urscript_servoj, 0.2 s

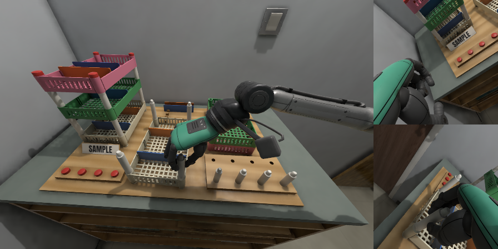R joints 95 59 -80 132 110 -54 -22, 328 -20 1013, 0 15 -99, -2 99 15, 8, tips 15 36 123, 24 61 125, 6 57 124, -10 43 56, -22 42 51. L joints 120 134 -67 132 111 -92 -6, 226 445 1112, 0 0 -100, -99 15 0, 19, tips 17 -23 107, 17 -71 107, 7 -44 74, -10 -40 66, -21 -39 60. Torso joints 235. Base. Camera 148 -9 1296, 76 -9 -64, -10 -99 1
servoj([1.6515, 1.0247, -1.3892, 2.3067, 1.9137, -0.9346, -0.3837]) # right
rq_move(233) # right
set_thumb([0.015, 0.036, 0.123]) # right
set_index([0.024, 0.061, 0.125]) # right
set_middle([0.006, 0.057, 0.124]) # right
set_ring([-0.010, 0.043, 0.056]) # right
set_little([-0.022, 0.042, 0.051]) # right
servoj([2.0959, 2.3361, -1.1739, 2.3064, 1.9323, -1.6110, -0.1074]) # left
rq_move(205) # left
set_thumb([0.017, -0.023, 0.107]) # left
set_index([0.017, -0.071, 0.107]) # left
set_middle([0.007, -0.044, 0.074]) # left
set_ring([-0.010, -0.040, 0.066]) # left
set_little([-0.021, -0.039, 0.060]) # left
set_torso([0.235])
set_base([0.000, 0.000, 0.0000])

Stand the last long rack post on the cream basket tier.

servoj([1.6264, 1.0266, -1.4080, 2.3081, 1.8853, -0.9184, -0.3946]) # right
rq_move(255) # right
set_thumb([0.017, 0.059, 0.114]) # right
set_index([0.021, 0.045, 0.118]) # right
set_middle([0.006, 0.048, 0.120]) # right
set_ring([-0.010, 0.042, 0.056]) # right
set_little([-0.021, 0.041, 0.051]) # right
servoj([2.0947, 2.3336, -1.1743, 2.3062, 1.9312, -1.6101, -0.1057]) # left
set_index([0.017, -0.071, 0.108]) # left
set_middle([0.006, -0.044, 0.074]) # left
set_base([0.000, 0.000, -0.0002])
